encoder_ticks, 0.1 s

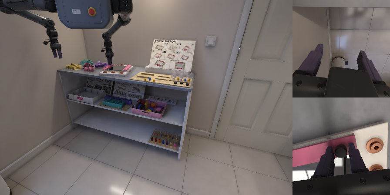R joints 81 -3 -123 62 -57 6 -97, 505 2 888, 0 0 -100, 98 -22 1, 33. L joints 88 89 -112 121 -69 -12 87, 301 450 991, 0 0 -100, -53 -85 0, 76. Torso joints 712. Base. Camera -1108 -375 1239, 90 -2 -44, -2 -100 1
2969,2011,647,2756,1401,2116,943,33,3050,3064,774,3421,1261,1911,3038,76,712,0,0,2048

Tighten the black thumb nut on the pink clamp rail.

2969,2011,647,2756,1401,2116,944,0,3050,3064,774,3421,1261,1911,3038,76,712,0,0,2048
